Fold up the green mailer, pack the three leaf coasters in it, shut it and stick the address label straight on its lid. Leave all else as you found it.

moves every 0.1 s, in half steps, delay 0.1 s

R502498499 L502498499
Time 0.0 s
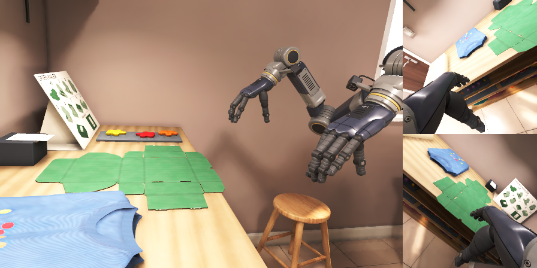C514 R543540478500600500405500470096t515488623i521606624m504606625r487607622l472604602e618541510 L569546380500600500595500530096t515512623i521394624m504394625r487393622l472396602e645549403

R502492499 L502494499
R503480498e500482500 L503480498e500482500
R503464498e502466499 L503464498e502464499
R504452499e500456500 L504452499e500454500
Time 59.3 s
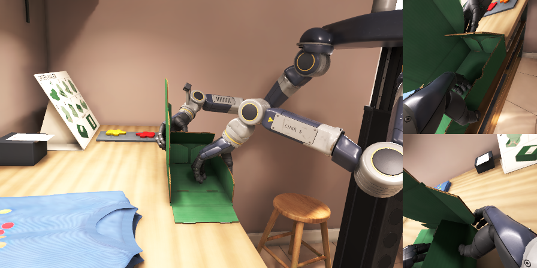C514 R481564481524548416404525487057t517510624i521582626m504582625r488578622l473580609e566544555 L514579442509599505593494463057t515490624i521419625m503416623r488422622l472420609e593545383

R507516483t498503500i500499500m500499500r500499500l500499500
Rt498499500i500503500m500504500r500506500l500501500
Rt497497500i500503500r500505500l500505499
Rt496497500l500506500
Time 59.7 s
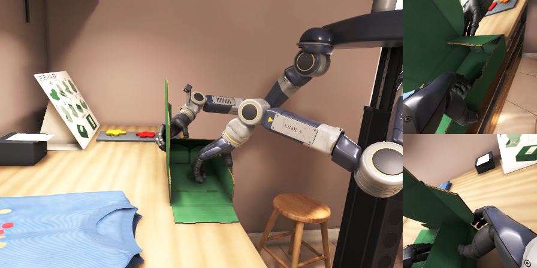C514 R481564481524548415404525487061t518509624i521585626m504585625r488584622l472584610e567544556 L514579442509599505593494463057t515490624i521419625m503417623r488422622l472420609e593545383

R508512484t495497500l500503500
R505504486505498496500t495497501l500501500
R502496489507498490500
R501498484505512489500t496495500
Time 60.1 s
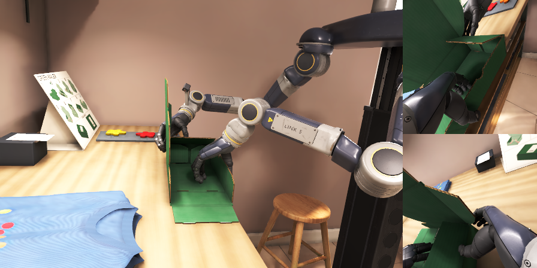C514 R480564480527549417405530486062t513509625i521587626m504586625r488587622l472589609e564542556 L514579442509599505593494463057t515490624i521419625m503417623r488422622l472420609e593545383

R505504479500526493500
R510512480498520504500
R513518481498508514500t506498501
R512520479t507499501
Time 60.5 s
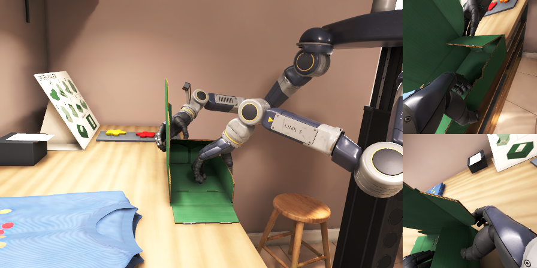C514 R480564480517548414405530498066t510505624i521587626m504586625r488587622l472589609e567544556 L514579442509599505593494463057t515490624i521420625m503418623r488422622l472420609e594545383

hold
Rt500503500
Rt498505500
Rt497506500
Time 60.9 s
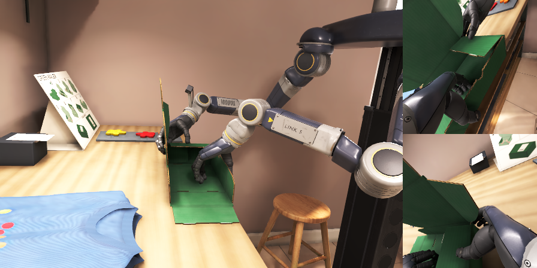C514 R481565477516548414404528498070t519502624i521587626m504587625r488587622l472589609e569546555 L514579442509599505593493463056t515490624i521419625m504418623r488422622l472420609e593545383

Rt496507500 L505514504500500493500
Rt495507500 L503506508500492503500
Rt495508500 L499494513498482514500
Rt494509500 L499484516497476520500
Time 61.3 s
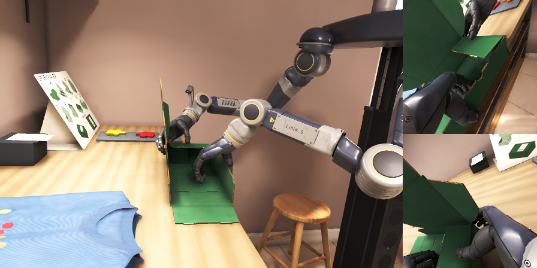C514 R481565477516547413404528498069t519503624i521587626m504587625r488587622l472589609e569546555 L514578443503600505595498470056t515489624i521418625m504417625r488422622l472420609e595547384

Rt493509500 L496474515496476522500t500503500i500496500m500497501r500492500l500493500e508512511
Rt493509500 L498472514498478524500t500505500i500495500m500496500r500491500l500491500e508512511
R501504502t492509500 L499470516498482528500t500504500m500497500
Rt492509499 L503470518499488533500
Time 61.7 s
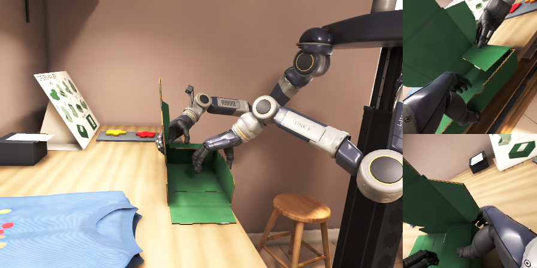C514 R481565477516547413404528498067t518505624i521587626m504588625r488587622l472589609e569546555 L512573446487599502598514485063t515492624i521414625m504414625r488414622l472411609e597549386

Rt492510499 L507470520500494534500
Rt492510499 L508470521500498534500
Rt491509499m499498500 L508470524497500534500
Rt491509499 L504472536496498535500
